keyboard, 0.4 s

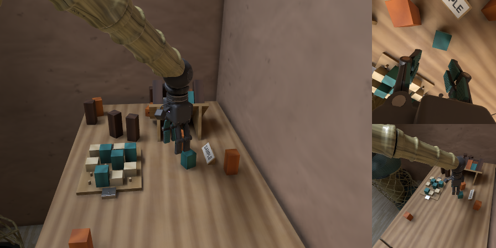R -18 487 795, 0 100 0, 53 1 -85, 62. Base. Camera 591, 1 47 88, 100 -3 0

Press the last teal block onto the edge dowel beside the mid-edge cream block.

> d27 f6 w13 q1
